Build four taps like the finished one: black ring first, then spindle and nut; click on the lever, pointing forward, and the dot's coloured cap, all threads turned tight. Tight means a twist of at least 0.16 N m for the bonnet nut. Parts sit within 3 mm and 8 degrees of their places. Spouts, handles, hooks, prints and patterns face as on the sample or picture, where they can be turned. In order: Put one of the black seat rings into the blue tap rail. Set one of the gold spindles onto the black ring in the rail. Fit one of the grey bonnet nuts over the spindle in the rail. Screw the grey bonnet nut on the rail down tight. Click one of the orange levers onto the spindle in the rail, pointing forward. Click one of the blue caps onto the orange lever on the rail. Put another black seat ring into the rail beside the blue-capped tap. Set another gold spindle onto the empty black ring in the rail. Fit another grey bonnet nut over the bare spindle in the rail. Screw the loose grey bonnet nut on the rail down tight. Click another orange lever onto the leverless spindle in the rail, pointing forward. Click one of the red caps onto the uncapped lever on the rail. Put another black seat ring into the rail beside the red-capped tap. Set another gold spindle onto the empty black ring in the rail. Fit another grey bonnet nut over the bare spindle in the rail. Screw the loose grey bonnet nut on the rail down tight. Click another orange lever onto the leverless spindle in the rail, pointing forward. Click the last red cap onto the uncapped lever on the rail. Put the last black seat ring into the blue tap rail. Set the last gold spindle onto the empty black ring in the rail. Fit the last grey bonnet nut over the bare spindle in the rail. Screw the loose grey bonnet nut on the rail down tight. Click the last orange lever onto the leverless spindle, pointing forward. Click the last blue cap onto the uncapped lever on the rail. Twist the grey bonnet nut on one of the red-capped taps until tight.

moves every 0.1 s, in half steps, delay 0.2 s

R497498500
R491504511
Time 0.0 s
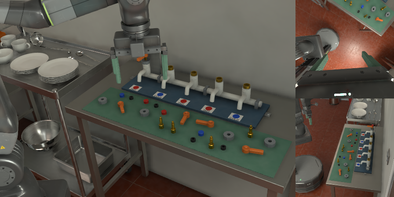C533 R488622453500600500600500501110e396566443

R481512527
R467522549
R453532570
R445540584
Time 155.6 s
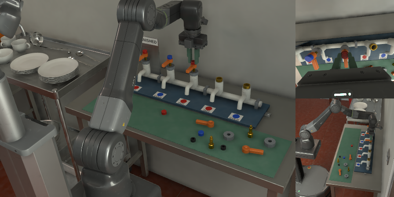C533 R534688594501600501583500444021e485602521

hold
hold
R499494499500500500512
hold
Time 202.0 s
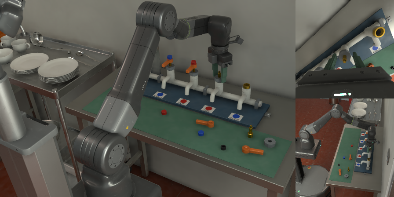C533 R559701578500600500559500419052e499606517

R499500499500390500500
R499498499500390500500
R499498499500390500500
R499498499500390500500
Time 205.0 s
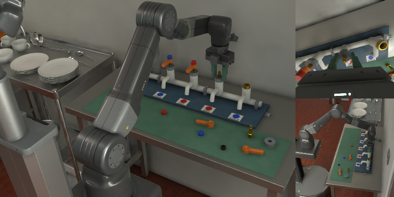C533 R559701578500600500568500427039e499606517

hold
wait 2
R499500499500516500500
R499500499500534500500
R499502499500542500500
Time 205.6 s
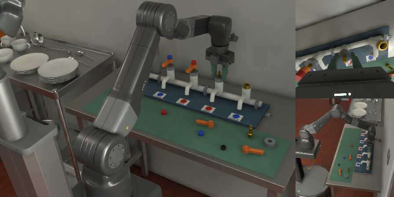C533 R559701578499600500571501429039e499606517

R499502499500538500500
R499502499500524500500
hold
hold
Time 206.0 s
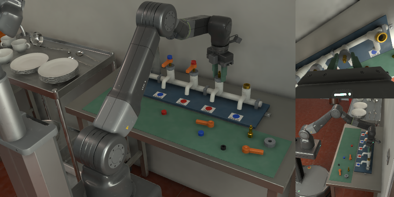C533 R559701578499600500549501413039e499606516

R499502499500512500490
R499502499500524500500
R499502499500520500500
hold
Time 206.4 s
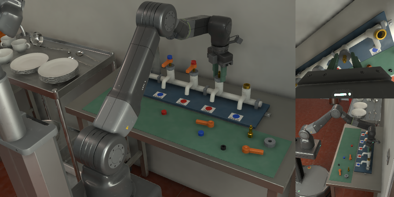C533 R559701578500600501543501410039e499606516

hold
hold
hold
R499502499500512500500
R499502499500524500500
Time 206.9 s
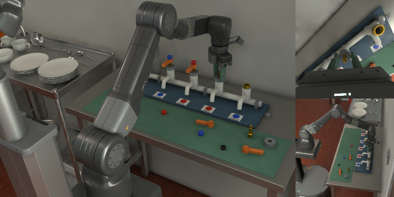C533 R559701578500600501537501407039e499606516

R499500499500518500500
hold
R499500499500502500500
hold
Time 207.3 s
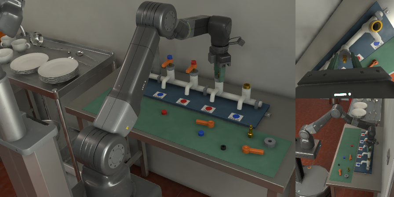C533 R559701578500600501526501404039e499606516

hold
R499500499500512500500
R499500499500524500500
R499500499500520500500
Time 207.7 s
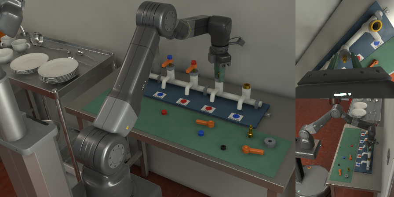C533 R559701578500600501523501403039e499606516

hold
hold
R499500499500510500500
R499500499500524500500
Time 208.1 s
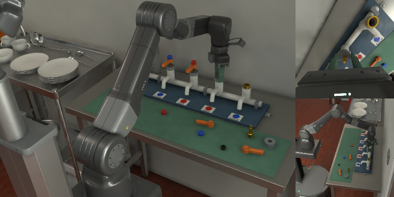C533 R559701578500600501514501401039e499606516

R499500499500540500500
R499500499500552500500
R499502499500560500500
R499502499500560500500
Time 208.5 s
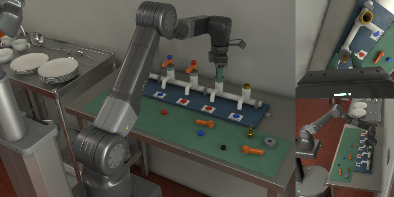C533 R559701578500600501482501402039e499606516

R499502499500560500500
R499502499500560500500
R499502499500560500500
R499502499500560500500
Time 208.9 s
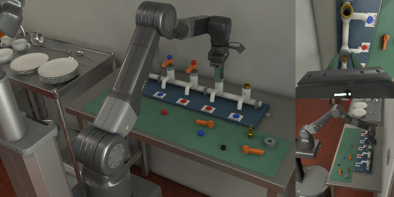C533 R559701578500600501446501416039e499606516

R499502499500562500500
R499502499500560500500
R499498499500488500500
hold
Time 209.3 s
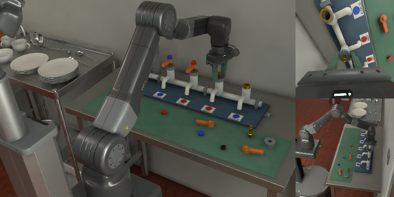C533 R559701578501600501417501445039e499606516

hold
hold
hold
R499500499500516500500
R499500499500534500500
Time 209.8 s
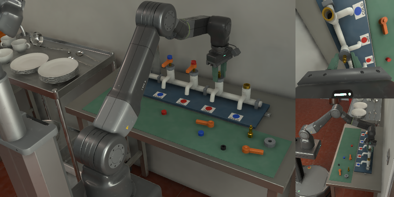C533 R559701578500600501425501433038e499606516

R499502499500544500500
R500502497500542500500
R500502497500530500500
hold
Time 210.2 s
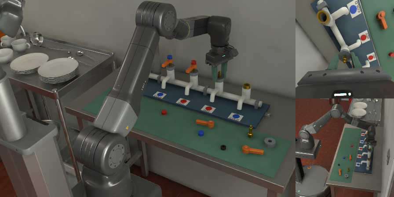C533 R559701578500600501414501449039e499606516

R499500499
hold
R499500499500500500500
R499500499500470500500
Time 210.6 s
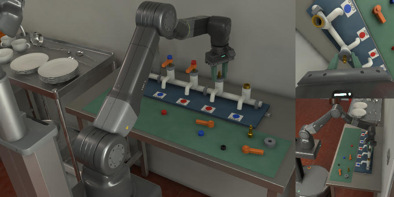C533 R559701578500600500410501456039e499606516

R499500499501436499500
R499500499500410500500
R499500499500398500500
R499500499500394500500
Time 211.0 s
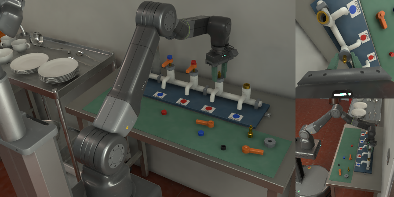C533 R559701578500600501426501433038e499606516

R499500499500394500500
R499500499500394500500
R499500499500396500500
R499500499500398500500
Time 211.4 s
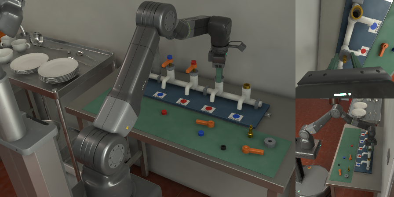C533 R559701578500600501494501400038e499606516

R499500499500398500500
R499500499500402500500
R499500499500414500500
R499500499500442500500
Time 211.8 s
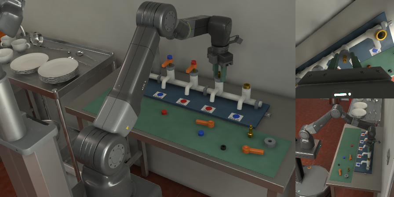C533 R559701578499600500564501423038e499606517

R499500499500468500500
hold
R499500499500496500500
hold
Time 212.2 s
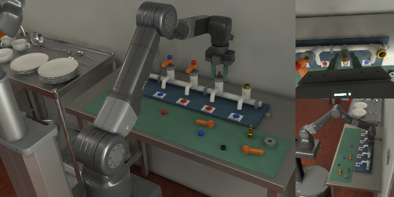C533 R559701578499600500587501451038e499606517

hold
R499500499500516500500
R499500499500532500500
R499500499500540500500
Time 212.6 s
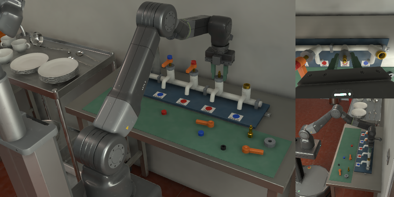C533 R559701578499600500587501451038e499606517

R499500499500544500500
R499500499500552500500
R499500499500558500500
R499500499500560500500
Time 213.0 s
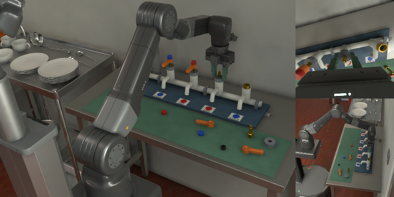C533 R559701578499600500565501424038e499606517

R499500499500560500500
R499500499500562500500
R499498499500484500500
hold
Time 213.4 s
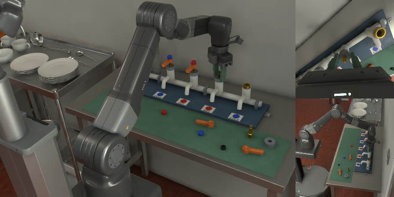C533 R559701578500600500534500406040e499606517

hold
hold
hold
R499498499500518500500
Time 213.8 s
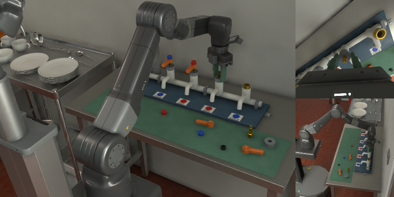C533 R559701578500600500545500411039e499606517

R499500499500534500500
R499500499500540500500
R499500499500536500500
R499500499500522500500
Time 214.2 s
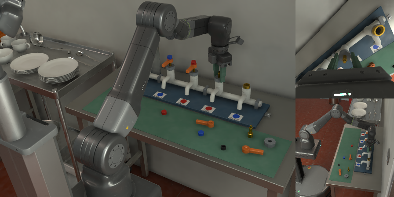C533 R559701578500600500531500405039e499606517

R499498499500512500500
hold
hold
R499498499500504500511
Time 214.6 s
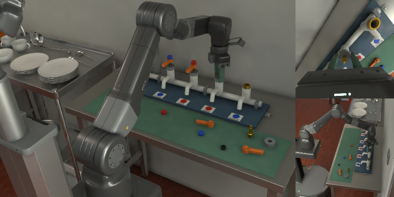C533 R559701578500600500519500402039e499606517

hold
hold
hold
hold
hold
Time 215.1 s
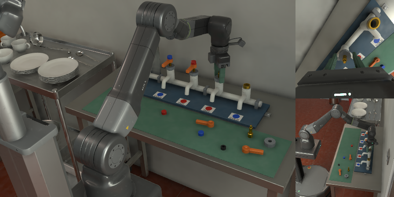C533 R559701578499600500518500402050e499606517

R499480499
R499460499
R499432496
R495420489
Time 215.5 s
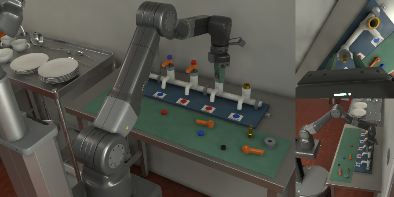C533 R559699578499600500517500401050e499605516

R488432467
R481460446500500500474
R475496425
R469524413
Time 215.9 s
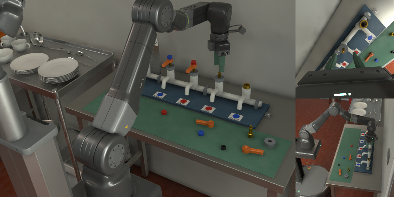C533 R557685573500600500517500401050e495596509

R468540409
R469546410499498499500
R468550412
R466550413
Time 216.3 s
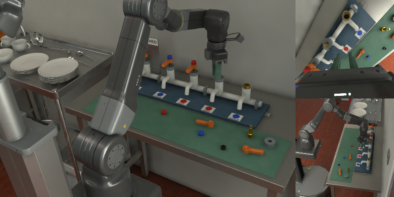C533 R552690555500600500517501401024e491587499

R470554417
R473558426
R480558447
R489552469
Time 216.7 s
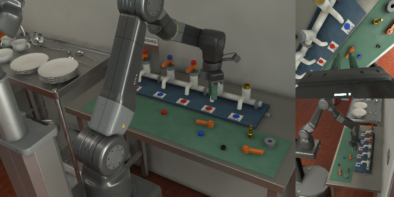C533 R545704536500600500518500402024e490584493

R495540486
R497528494
R499516499
R499510499
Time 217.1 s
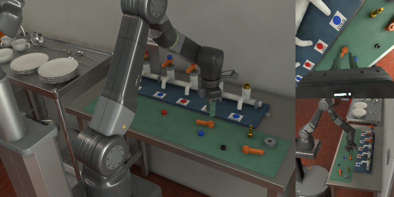C533 R544712532500600500518500402024e493586495

hold
R497500500
hold
hold
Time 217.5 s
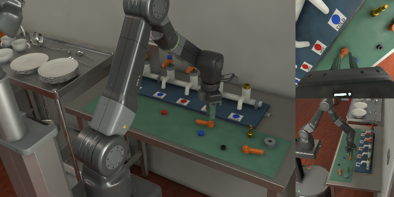C533 R544714532500600500518500402024e493586496

R499512499
R499526499
R499530499
R499522499
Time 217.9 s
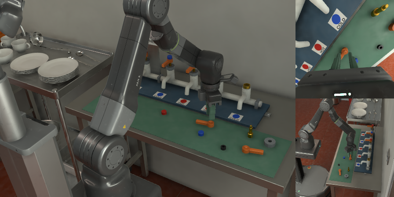C533 R544716532500600500518500402024e494588497

R499514499
R499508499
R499504499
hold
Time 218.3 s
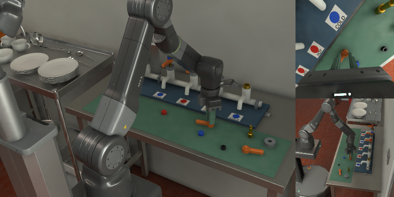C533 R544721532500600500518500402024e496590499

hold
R499500501500500500476
hold
R499500499
hold
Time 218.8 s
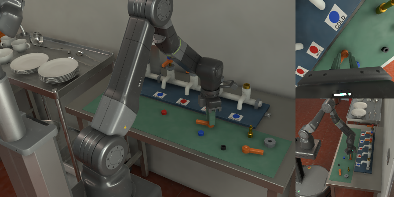C533 R544721532500600500518500402024e496590499

hold
hold
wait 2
R500478503
R503458511500496500500
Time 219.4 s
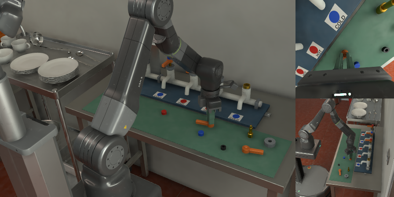C533 R544721532500600500518500402011e496590499

R509438533500472500500
R517428555500446500500
R525424573501430501500
R528426578501422501500
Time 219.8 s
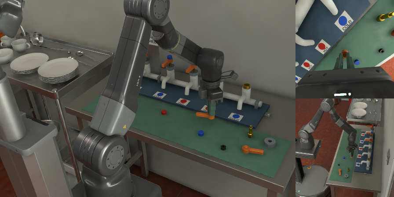C533 R546710538500600500537500407011e493587497

R528428581500418500500
R528430584501416499500
R529434585501416499500
R528440584500420500500
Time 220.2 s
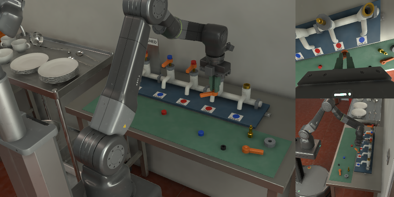C533 R553693558500600500587500451011e493590502

R525456578500430500500
R523472567501442501500
R516486548503462500500
R509496530501480499500
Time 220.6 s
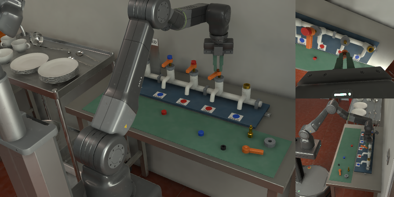C533 R557685573499600499600501493011e496598510

R504502516501490499500
R501504507
R501502501
hold
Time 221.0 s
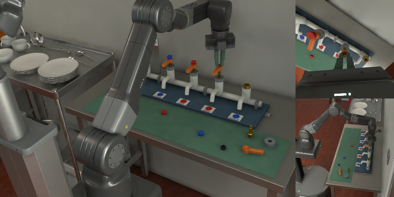C533 R559685578500600500600500503011e497601513

hold
hold
R497508497500502500500
R497516497500504500500
R499518499
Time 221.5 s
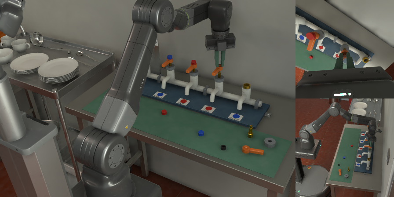C533 R559686578500600500600500502011e497601513

R499516499
R499520499
R499520499
R499530499
